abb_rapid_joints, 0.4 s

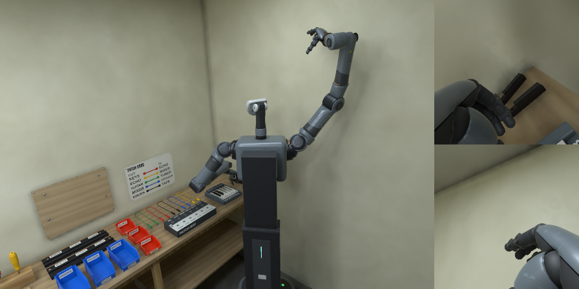R joints 155 76 -29 54 -104 102 -149, 187 -266 1941, 73 54 -42, 57 -14 81, 96, tips 17 -13 122, 29 106 123, 6 107 125, -18 107 121. L joints -20 41 -10 127 45 -55 -15, 427 251 947, 4 -4 -100, -80 60 -6, 25, tips 17 -26 124, 25 -68 125, 6 -67 125, -13 -40 66. Torso joints 815. Base. Camera -1454 -131 1916, 92 24 -32, 23 -97 -8
T_ROB_R: MoveAbsJ [155.1,76.2,-29.3,54.2,-104.3,102.3,-149.0], vmax, fine, tool0;
T_ROB_R: g_MoveTo 96.0;
T_ROB_R: Set_thumb [16.8,-12.7,121.9];
T_ROB_R: Set_index [29.1,106.0,123.5];
T_ROB_R: Set_middle [5.6,107.0,124.6];
T_ROB_R: Set_ring [-18.0,106.8,121.1];
T_ROB_L: MoveAbsJ [-19.6,41.0,-10.2,126.8,44.8,-55.2,-14.8], vmax, fine, tool0;
T_ROB_L: g_MoveTo 24.7;
T_ROB_L: Set_thumb [16.8,-26.3,123.5];
T_ROB_L: Set_index [25.4,-67.6,124.9];
T_ROB_L: Set_middle [5.6,-67.5,124.8];
T_ROB_L: Set_ring [-13.1,-40.3,66.1];
Set_torso [814.8];
Set_base [0.0,0.0,0.0];

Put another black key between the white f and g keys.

T_ROB_R: MoveAbsJ [155.3,76.0,-29.4,54.0,-104.4,102.3,-149.1], vmax, fine, tool0;
T_ROB_L: MoveAbsJ [-6.7,32.3,-21.5,119.2,31.9,-58.1,-6.5], vmax, fine, tool0;
T_ROB_L: g_MoveTo 25.2;
T_ROB_L: Set_thumb [16.9,-26.3,123.5];
T_ROB_L: Set_index [25.6,-67.6,124.9];
T_ROB_L: Set_middle [5.6,-67.6,124.8];
T_ROB_L: Set_ring [-13.2,-40.3,66.4];
